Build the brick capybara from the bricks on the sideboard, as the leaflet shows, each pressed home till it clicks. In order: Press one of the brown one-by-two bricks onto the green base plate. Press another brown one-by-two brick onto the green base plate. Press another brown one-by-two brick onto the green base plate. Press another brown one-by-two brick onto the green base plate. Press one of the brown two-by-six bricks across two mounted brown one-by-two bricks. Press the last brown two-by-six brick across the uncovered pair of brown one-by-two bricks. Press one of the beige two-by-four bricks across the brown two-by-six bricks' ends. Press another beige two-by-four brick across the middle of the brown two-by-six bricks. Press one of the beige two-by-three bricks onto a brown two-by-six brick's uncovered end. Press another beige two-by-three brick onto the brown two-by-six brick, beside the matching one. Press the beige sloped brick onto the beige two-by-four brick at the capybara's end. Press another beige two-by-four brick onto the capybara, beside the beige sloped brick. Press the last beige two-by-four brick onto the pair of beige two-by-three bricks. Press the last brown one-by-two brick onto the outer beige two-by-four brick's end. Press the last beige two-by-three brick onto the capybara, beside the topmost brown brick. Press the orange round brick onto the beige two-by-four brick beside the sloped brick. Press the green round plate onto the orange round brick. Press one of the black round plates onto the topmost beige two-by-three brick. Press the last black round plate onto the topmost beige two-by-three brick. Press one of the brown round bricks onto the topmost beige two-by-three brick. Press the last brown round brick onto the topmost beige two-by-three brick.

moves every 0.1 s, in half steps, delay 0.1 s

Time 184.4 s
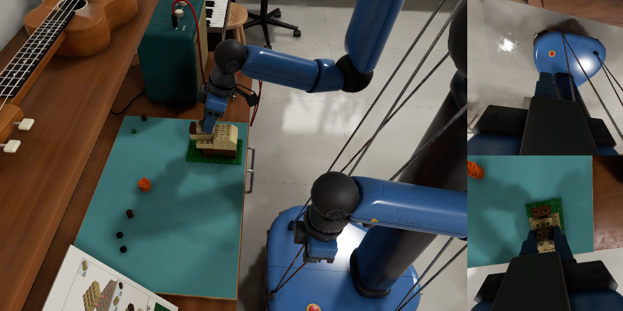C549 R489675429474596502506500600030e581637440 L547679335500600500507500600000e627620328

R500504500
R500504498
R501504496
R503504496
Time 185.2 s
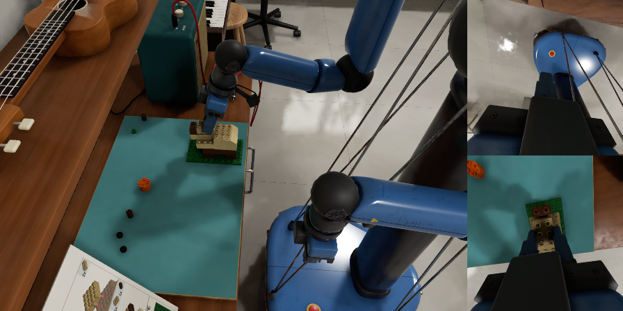C549 R490675429474596502506500600030e582637440 L547679335500600500507500600000e627620328

R501504504
R499504506
R497504504
R496504499
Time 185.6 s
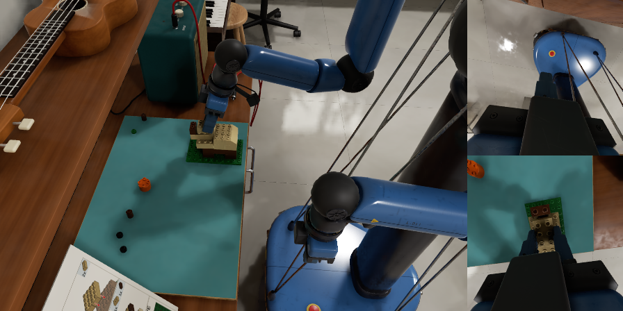C549 R490675429474597501506500600030e582637440 L547679335500600500507500600000e627620328

R496504497
R499504496
R503504496
R505504497
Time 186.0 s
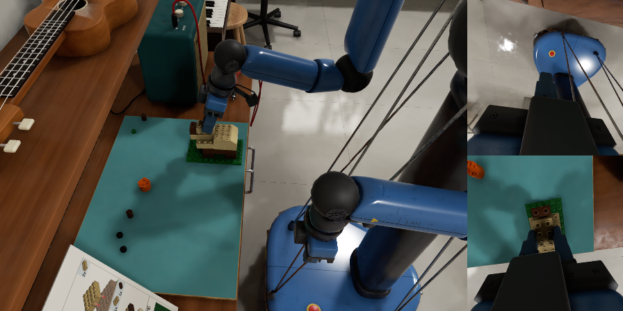C549 R489675429474597502506500600030e581637440 L547679335500600500507500600000e627620328

R506504499
R506504503
R505504505
R501504506
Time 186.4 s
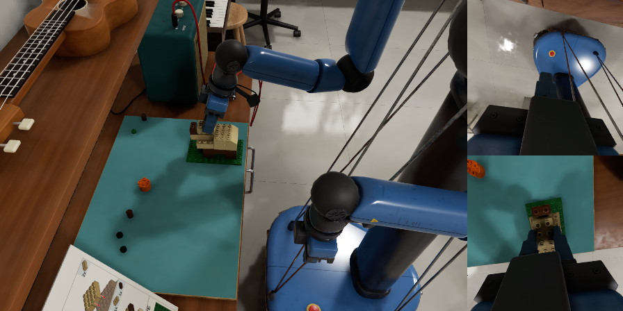C549 R490675429474596501506500600030e582637440 L547679335500600500507500600000e627620328

hold
R498504502
R498504500
R500504498
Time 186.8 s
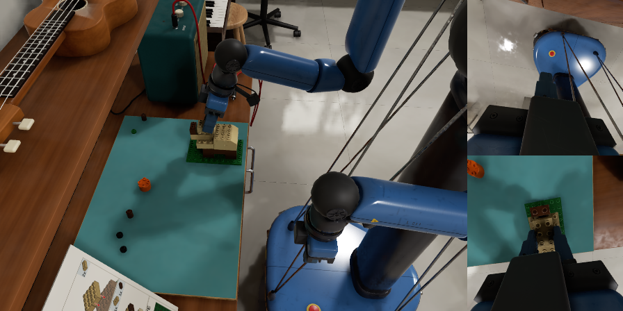C549 R490675429474597501506500600030e582637440 L547679335500600500507500600000e627620328

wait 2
R500502500
R500498500
R500498498
R499498496
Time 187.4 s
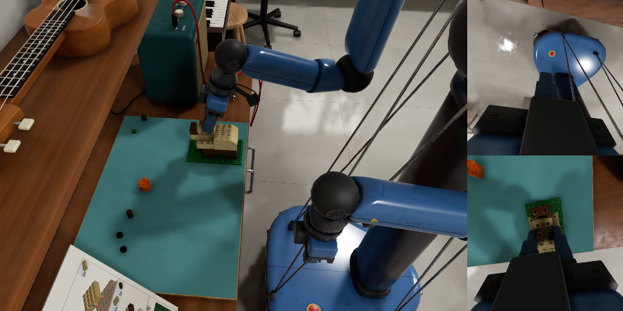C549 R490675429474597502506500600030e582637440 L547679335500600500507500600000e627621328

R500502498
hold
R500504500
hold
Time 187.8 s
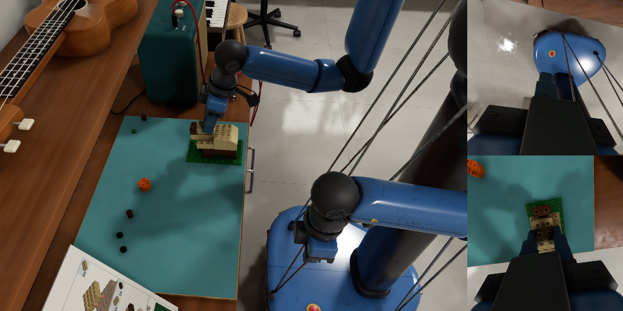C549 R490675428474597502506500600030e581637440 L547679335500600500507500600000e627620328

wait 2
R498504498
R500504498
R502504498
R504504501
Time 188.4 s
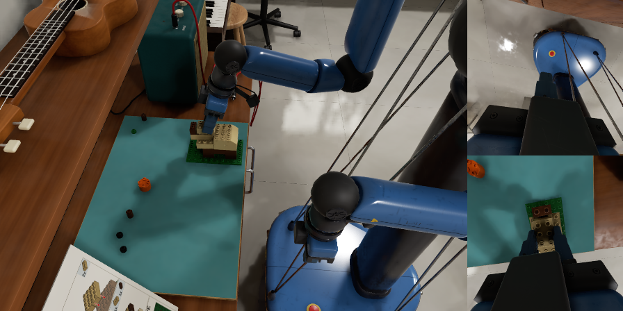C549 R490675428474597502506500600030e582637440 L547679335500600500507500600000e627620328

R504504503
R503504505
hold
R499504504
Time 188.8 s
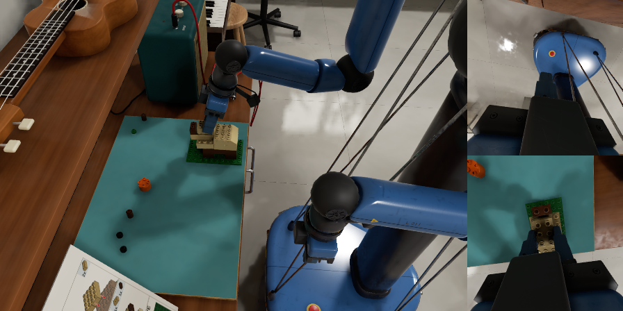C549 R490675428474597501506500600030e582637440 L547679335500600500507500600000e627621328

R497504504
R496504499
R496504497
R499504496
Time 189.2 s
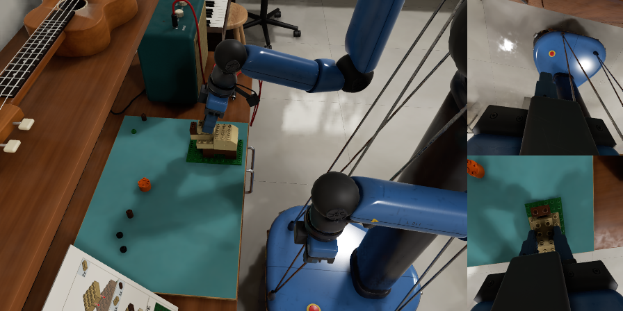C549 R490675429474597501506500600030e581637440 L547679335500600500507500600000e627620328

R501504496
R505504497
R506504499
R506504501
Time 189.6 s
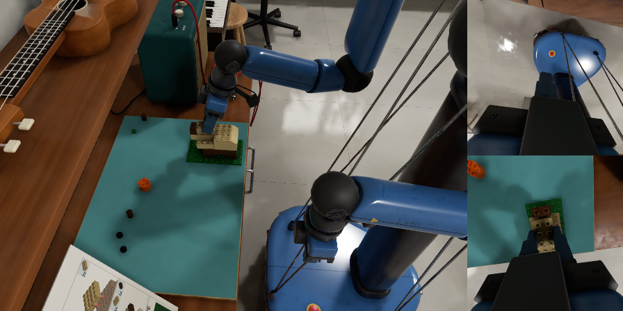C549 R490675428474596502506500600030e582637440 L547679335500600500507500600000e627620328

R503504505
R501504506
R499504506
R495504503
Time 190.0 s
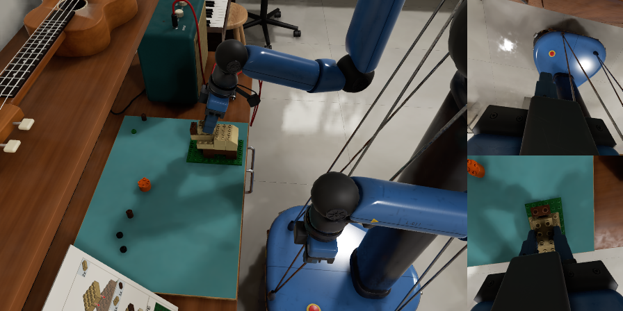C549 R490675429474597501506500600030e582637440 L547679335500600500507500600000e627620328

R494504499
R496504497
R499504496
R501504496
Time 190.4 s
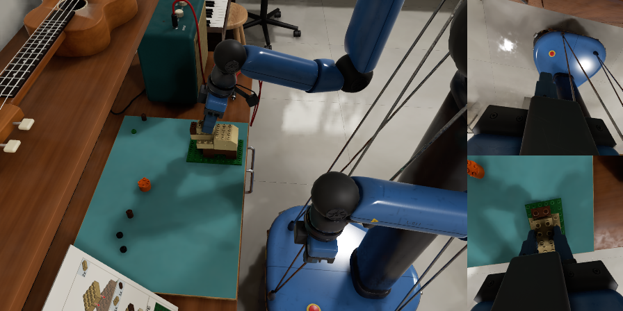C549 R489675429474597502506500600030e581637440 L547679335500600500507500600000e627620328

R504504501
hold
hold
hold
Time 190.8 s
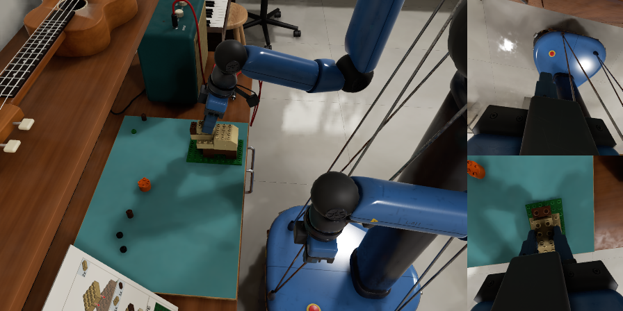C549 R489675429474596502506500600030e582637440 L547679335500600500507500600000e627620328

R502500500
R502498500
R502498500
R504498501
R504500501
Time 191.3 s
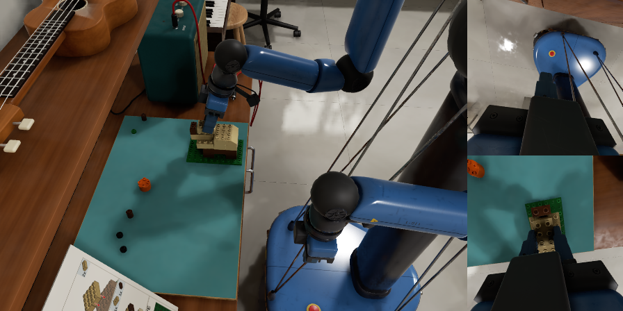C549 R490675429474597502506500600030e582637440 L547679335500600500507500600000e627621328

R502504500
hold
R500504500
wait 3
R498504502
R496504501
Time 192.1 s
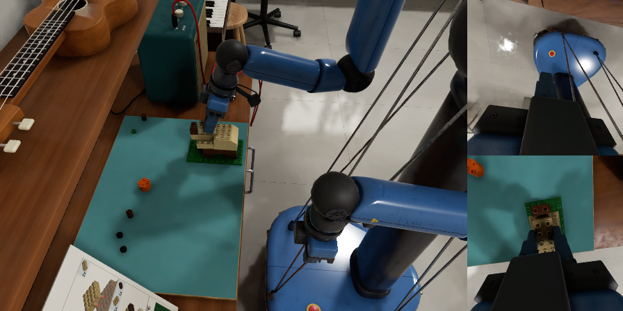C549 R490675429474597502506500600030e582637440 L547679335500600500507500600000e627620328

R496504501
R496504499
R496504497
R499504496
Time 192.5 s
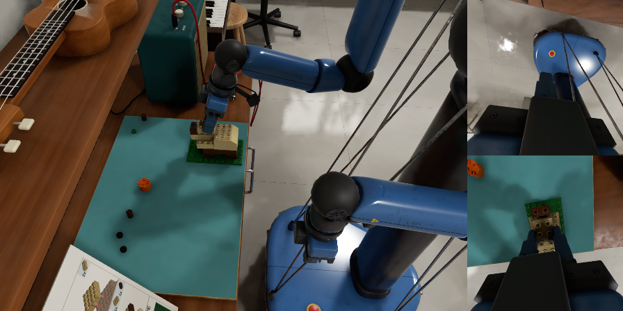C549 R490675429474597502506500600030e581637440 L547679335500600500507500600000e627620328

R501504494
R505504497
R506504499
R506504503
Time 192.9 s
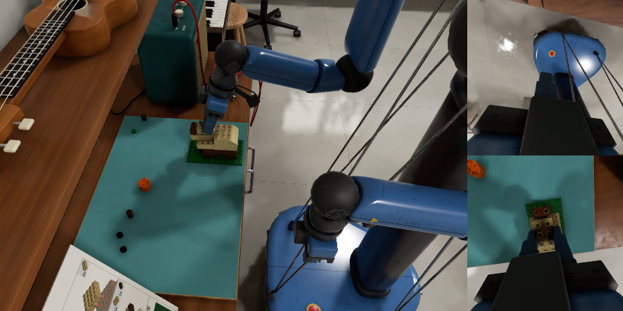C549 R490675428474596502506500600030e582637440 L547679335500600500507500600000e627620328

R503504505
R501504506
R497504506
R495504503
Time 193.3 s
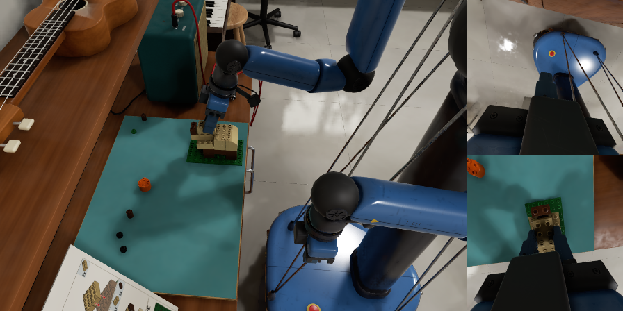C549 R490675429474597501506500600030e582637440 L547679335500600500507500600000e627620328

R494504499
R497504495
R499504494
R503504494
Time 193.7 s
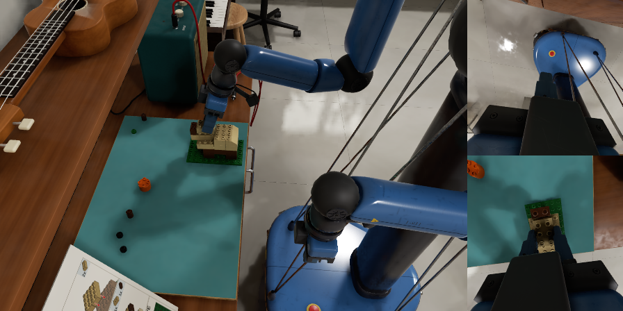C549 R489675429474597502506500600030e581637440 L547679335500600500507500600000e627620328

R505504497
R506504499
R508504503
R505504505
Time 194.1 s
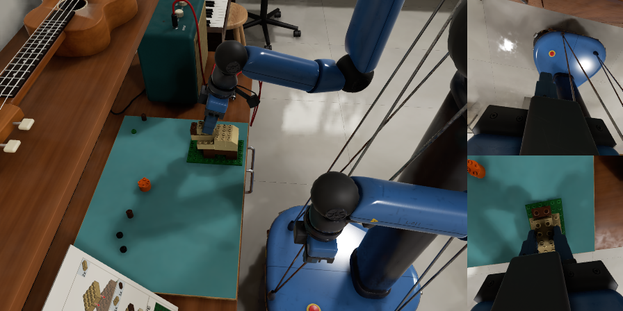C549 R490675428474596502506500600030e582637440 L547679335500600500507500600000e627620328

R501504506
R497504504
R498504500
hold
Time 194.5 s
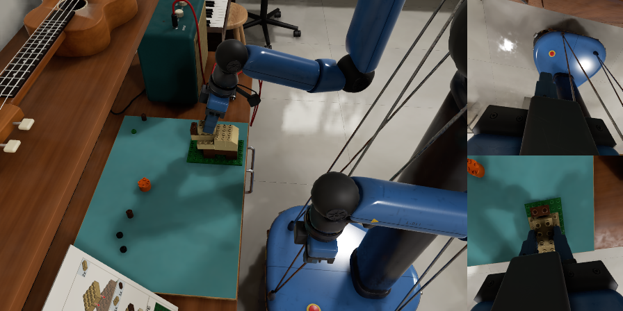C549 R490675429474597501506500600030e582637440 L547679335500600500507500600000e627620328

hold
R498504500
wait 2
R500498500
R500494500
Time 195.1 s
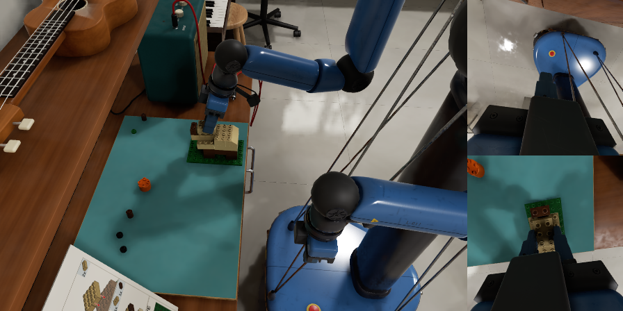C549 R490675429474597501506500600030e582637440 L547679335500600500507500600000e627620328

R507492497
R517494494
R521498493
R519502495
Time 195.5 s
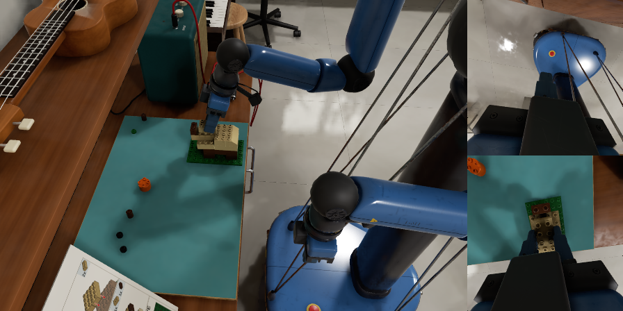C549 R492674428474597502506500600030e583637440 L547679335500600500507500600000e627621328

R510506498
R504508499
R500510500
R500514500
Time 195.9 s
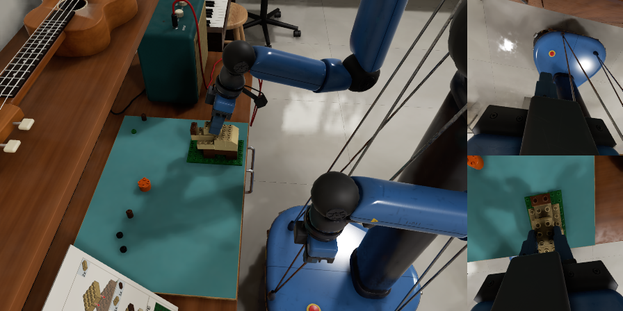C549 R494675427474597502506500600030e586637440 L547679335500600500507500600000e627620328

R500520500
R500526500
hold
hold
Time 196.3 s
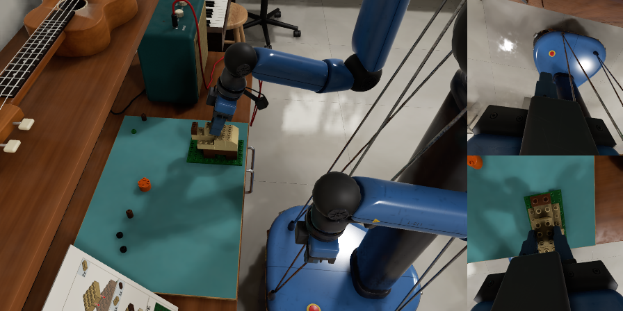C549 R495675427473596503506499600030e586637440 L548679335500600500507500600000e627620328

R498514502
R498504502
R498502500
hold
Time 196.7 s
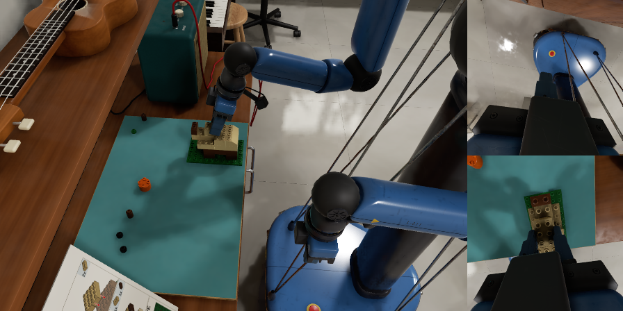C549 R495675427474597502506500600030e586637440 L548679335500600500507500600000e627621328

hold
hold
R498488500
R498472502
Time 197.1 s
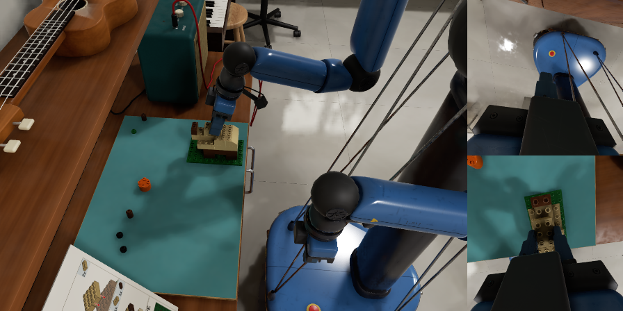C549 R494675427474597502506500600030e586637440 L547679335500600500507500600000e627621328

R491466503
R487472504
R485486504
R485500504
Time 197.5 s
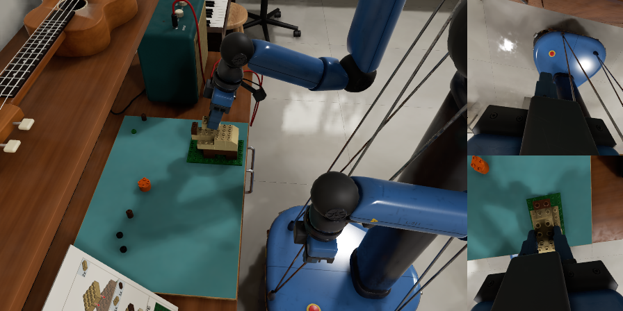C549 R492669428474597501506500600030e582637440 L547679335500600500507500600000e627621328

R491504503
hold
hold
hold
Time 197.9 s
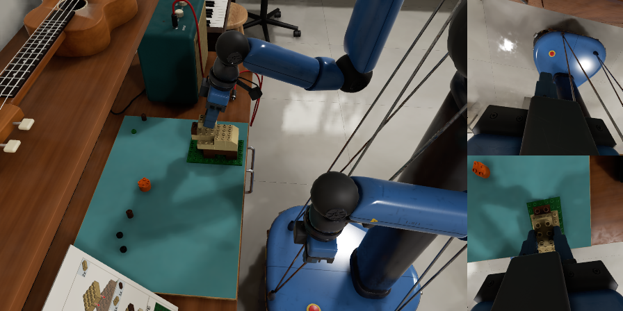C549 R491669428474597502506500600030e581637439 L547679335500600500507500600000e627620328

R500506500
R498514500
R498518500
R498522500
R500520500
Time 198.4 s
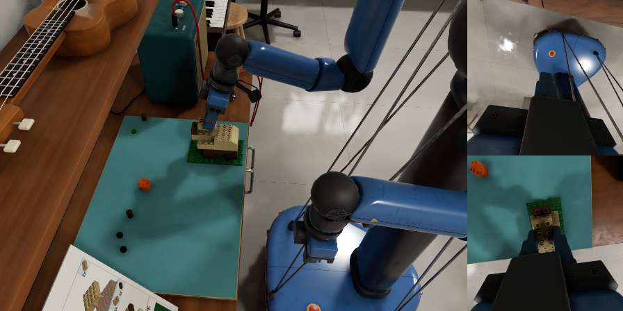C549 R491672428474597502506500600030e581637440 L547679335500600500507500600000e627620328

R500516500
R500510500
R500506500
hold
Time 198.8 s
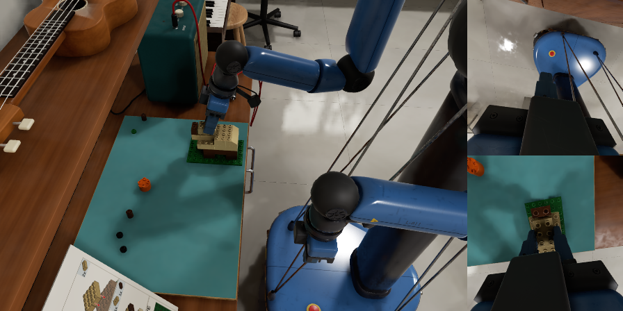C549 R490675428474597502506500600030e582637440 L547679335500600500507500600000e627620328

hold
R496504501
R494504501
hold
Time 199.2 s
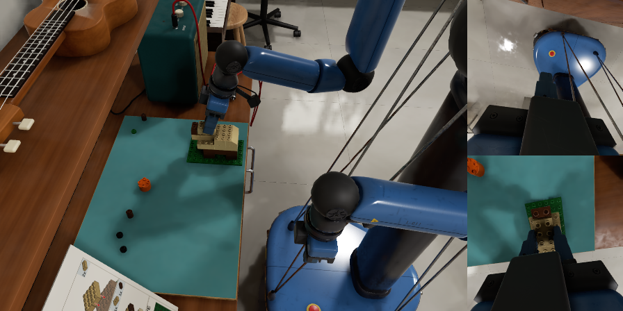C549 R490675428474597501506500600030e582637440 L547679335500600500507500600000e627620328

hold
hold
R500508502
R500516502
R500522500
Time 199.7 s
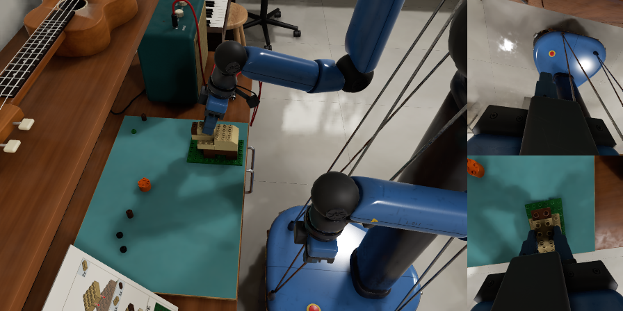C549 R490676428474597501506500600030e582637440 L547679335500600500507500600000e627620328

R500524500
R500522502
hold
R498512502
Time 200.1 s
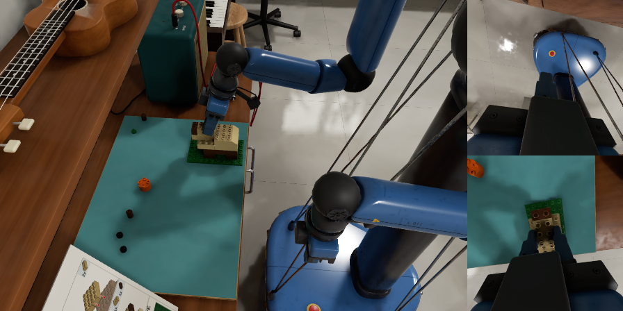C549 R490677428473596501506500600030e582637440 L548679335500600500507500600000e627620328

R500504502
R500502502
hold
R500502500
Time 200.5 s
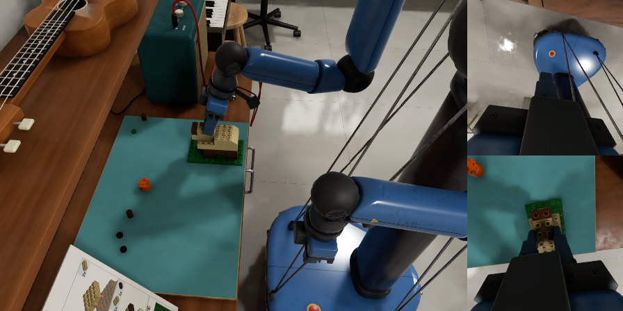C549 R490677428474597501506500600030e582637440 L547679335500600500507500600000e627621328

hold
R500502500500500500515
R500500500
hold
